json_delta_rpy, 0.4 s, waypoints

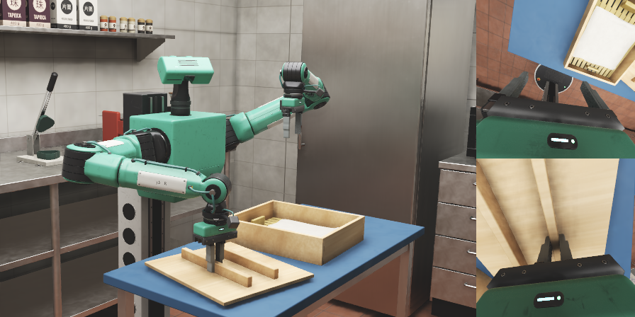R 564 -490 32, 0 0 -100, -27 -96 0, 16. L 448 128 316, 0 0 -100, 16 -99 0, 110. Base. Camera 1431 -1716 578, -54 82 -17, 83 55 2

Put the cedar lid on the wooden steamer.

{"right": {"position": {"x": -0.7, "y": 0.1, "z": 8.5}, "rotation": {"roll": -0.1, "pitch": -0.4, "yaw": 0.5}, "grip": 0.00}, "left": {"position": {"x": -0.1, "y": -0.3, "z": 0.3}, "rotation": {"roll": -0.2, "pitch": 0.1, "yaw": 0.1}}, "base": {"forward": 0.0, "left": -0.2, "turn_left": 0.0}}
